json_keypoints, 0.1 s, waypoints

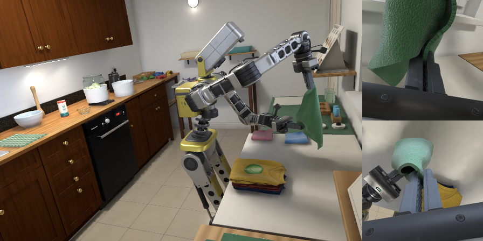R 535 -100 1197, 20 3 -98, 55 -83 8, 5. L 495 -73 996, 84 -54 4, -54 -84 -1, 3. Base. Camera 491 -1386 1501, -40 86 -31, 92 37 -14
{"right": {"points": [511.1, -103.8, 1314.4, 528.0, -89.3, 1195.8, 541.9, -110.2, 1197.9]}, "left": {"points": [393.9, -8.1, 991.4, 488.8, -82.2, 996.1, 501.1, -62.9, 996.2]}, "base": [0.0, 0.0, 0.000]}

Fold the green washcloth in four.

{"right": {"points": [513.0, -101.0, 1314.9, 528.4, -88.2, 1195.8, 541.4, -111.3, 1198.0]}, "left": {"points": [393.6, 6.4, 1001.0, 485.3, -71.5, 1001.1, 497.1, -55.1, 1001.2]}, "base": [0.1, 0.0, 0.000]}
